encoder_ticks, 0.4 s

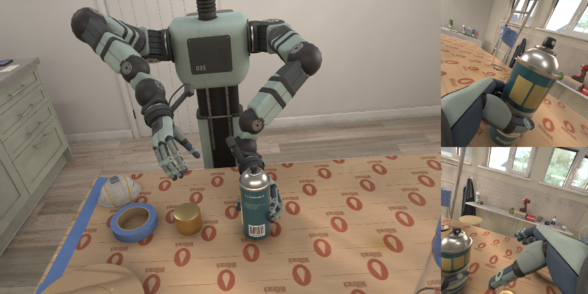R joints 122 22 47 90 16 19 -1, 669 -34 194, 33 56 -76, 94 -18 28, 81, tips 13 -11 103, 18 89 104, 4 89 105, -10 90 102. L joints 94 15 56 81 32 66 53, 697 97 71, 86 -42 -30, -44 -90 0, 57, tips 13 -5 104, 18 -73 105, 4 -75 105, -10 -76 102. Torso joints 777. Camera 1225 69 579, -84 -5 -54, 0 100 -9
3437,2293,2586,3076,2231,2261,2036,81,13,-11,103,18,89,104,4,89,105,-10,90,102,3113,2218,2684,2968,2412,2795,2651,57,13,-5,104,18,-73,105,4,-75,105,-10,-76,102,777

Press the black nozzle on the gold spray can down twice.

3455,2171,2616,2959,2247,2216,1970,81,13,-11,103,18,90,104,4,89,105,-10,89,102,3113,2218,2683,2967,2410,2791,2651,43,14,-38,97,17,-54,103,3,-64,104,-10,-70,102,776
